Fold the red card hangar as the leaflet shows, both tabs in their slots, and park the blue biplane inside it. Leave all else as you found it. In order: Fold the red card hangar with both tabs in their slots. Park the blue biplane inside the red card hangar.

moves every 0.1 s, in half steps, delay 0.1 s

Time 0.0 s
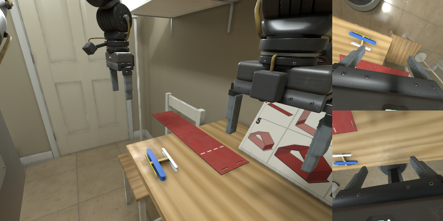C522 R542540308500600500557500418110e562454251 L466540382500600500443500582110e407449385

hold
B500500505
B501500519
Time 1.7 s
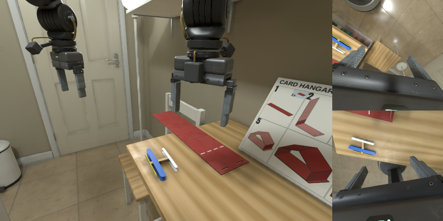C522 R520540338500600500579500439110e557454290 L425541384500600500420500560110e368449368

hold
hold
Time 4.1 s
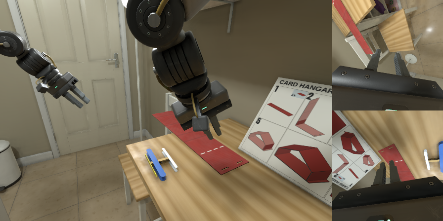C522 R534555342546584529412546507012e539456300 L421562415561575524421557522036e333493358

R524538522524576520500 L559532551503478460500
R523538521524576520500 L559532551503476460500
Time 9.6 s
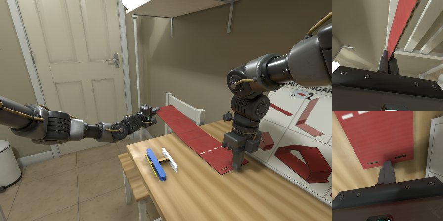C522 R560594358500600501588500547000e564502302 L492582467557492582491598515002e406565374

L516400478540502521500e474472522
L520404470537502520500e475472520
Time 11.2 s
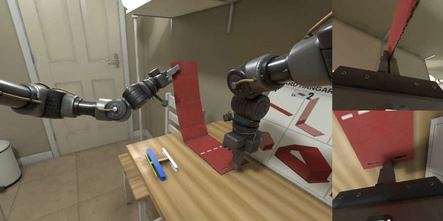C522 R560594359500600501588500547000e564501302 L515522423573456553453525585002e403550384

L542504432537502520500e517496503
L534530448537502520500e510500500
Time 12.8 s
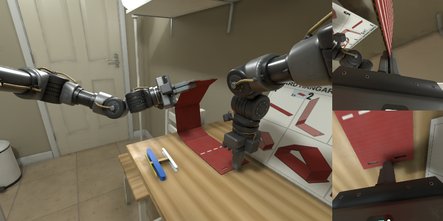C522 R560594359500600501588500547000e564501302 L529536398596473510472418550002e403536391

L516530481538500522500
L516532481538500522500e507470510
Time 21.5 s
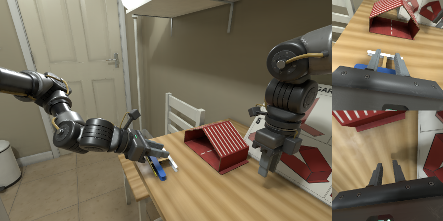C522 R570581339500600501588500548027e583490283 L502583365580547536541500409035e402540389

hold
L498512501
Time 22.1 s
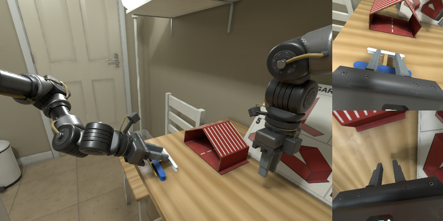C522 R570581339500600501588500548027e583490283 L501587365581547536541500409035e401544387

L500520500
hold
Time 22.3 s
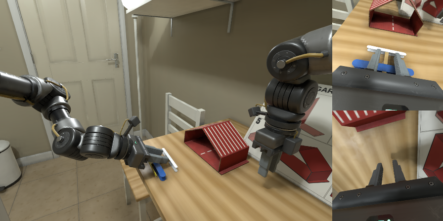C522 R570581339500600501588500548027e583490283 L501590365580547536541500409035e401545387

hold
hold
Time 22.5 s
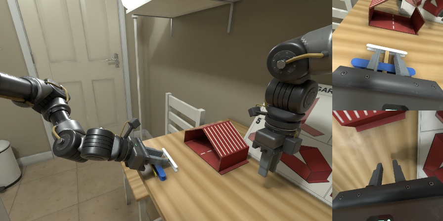C522 R570581339500600501588500548027e583490283 L501591365581547536541500409035e401545387

L499500498500500500465
hold
hold
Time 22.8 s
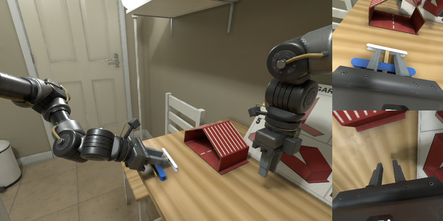C522 R570581339500600501588500548027e583490283 L501591365581547536541500409032e401545387

hold
hold
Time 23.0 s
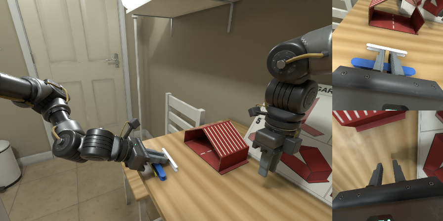C522 R570581339500600501588500548027e583490283 L501591365581547536541500409009e401545387

hold
L500494500
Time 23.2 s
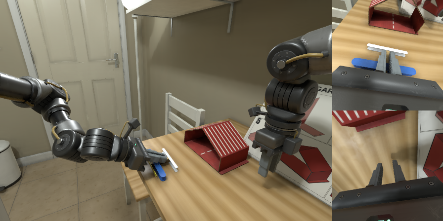C522 R570581339500600501588500548027e583490283 L501591365581547536541500409009e401545387

L500480500
L500468500e504474512
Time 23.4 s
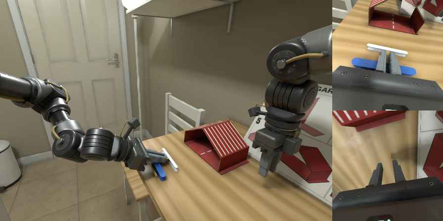C522 R570581339500600501588500548027e583490283 L501589365580547536541500409009e401545387

L500466500
L500476500
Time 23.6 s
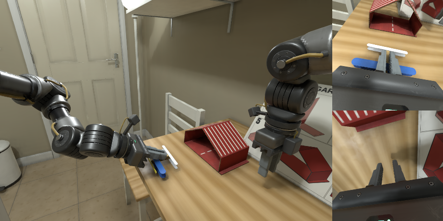C522 R570581339500600501588500548027e583490283 L501586365581547536541500409009e401542388

hold
hold
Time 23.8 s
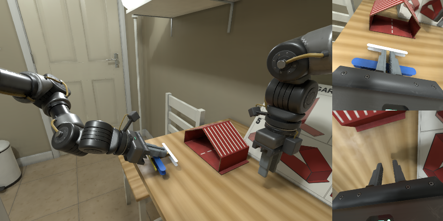C522 R570581339500600501588500548027e583490283 L501585365580547536541500409009e401541388

hold
L520500503500498500500
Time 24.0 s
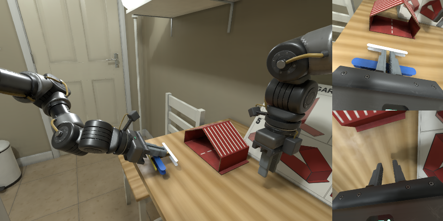C522 R570581339500600501588500548027e583490283 L501585365581547536541500409009e401541388

L545504507500496500500
L575506512500492500500
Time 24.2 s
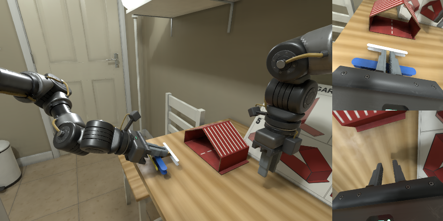C522 R570581339500600501588500548027e583490283 L505585365580547537542500409009e405540389

L595510518500490500500
L600510521500490500500
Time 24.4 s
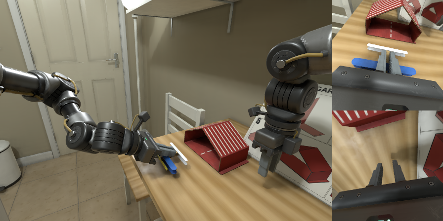C522 R570581339500600501588500548027e583490283 L514586367579546540545500411009e414539389

L589508527e574468503
L578506532498496501500
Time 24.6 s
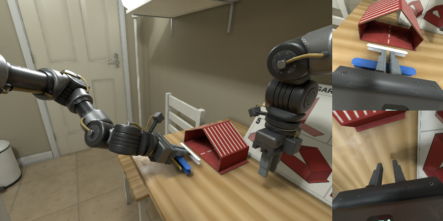C522 R570581339500600501588500548027e583490283 L523587370578546542547500412009e422536389

L569508534
L565508534
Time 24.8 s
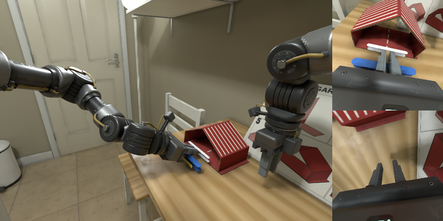C522 R570581339500600501588500548027e583490283 L530587373578547543548500412009e427535389

L565508534
L564508533
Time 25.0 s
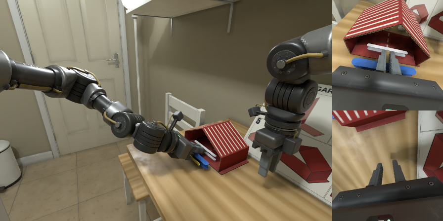C522 R570581339500600501588500548027e583490283 L537588377577547542548500412009e430535388

L557508530
L544508523
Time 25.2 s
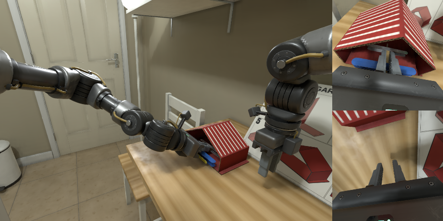C522 R570581339500600501588500548027e583490283 L543589380577547542548500412009e434536387

L529506516
L515504507
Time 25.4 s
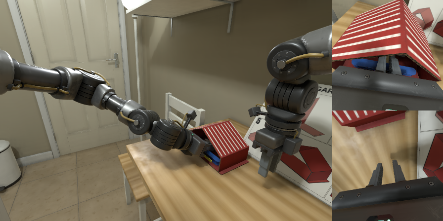C522 R570581339500600501588500548027e583490283 L546590382577547542548500412009e436536386

L504502502
hold
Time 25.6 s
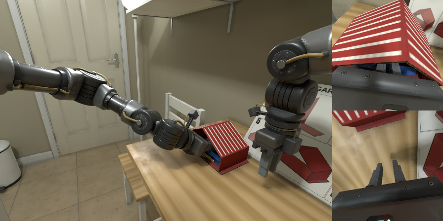C522 R570581339500600501588500548027e583490283 L546590382577547542548500412009e437536386

hold
L500502500500500500515
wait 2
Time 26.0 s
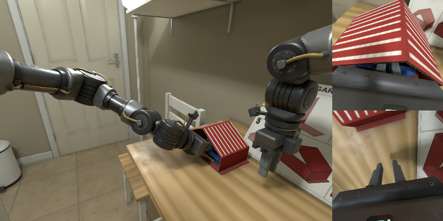C522 R570581339500600501588500548027e583490283 L546590382577547542548500412014e437536386

hold
hold
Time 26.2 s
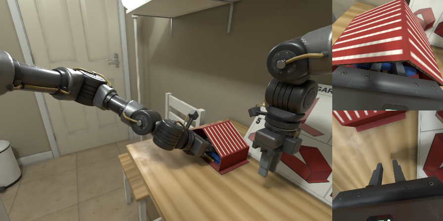C522 R570581339500600501588500548027e583490283 L546590382577547542548500412024e437536386

hold
L495494496
L487486492
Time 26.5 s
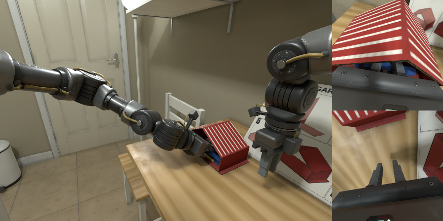C522 R570581339500600501588500548027e583490283 L546590382577547542548500412024e436536386

L471474484
L448462473
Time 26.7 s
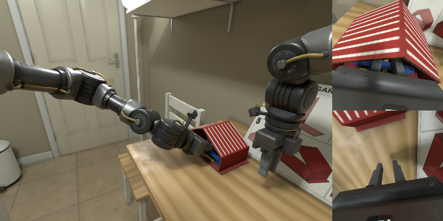C522 R570581339500600501588500548027e583490283 L544588381577547542548500412024e435535387

L430452465
L418446459
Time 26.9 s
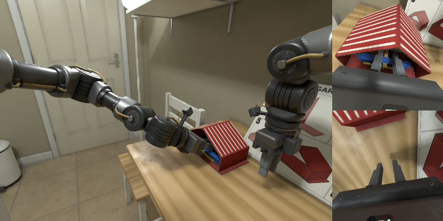C522 R570581339500600501588500548027e583490283 L537583377577547542548500412024e430533389

L417444454e448472521
L422448458
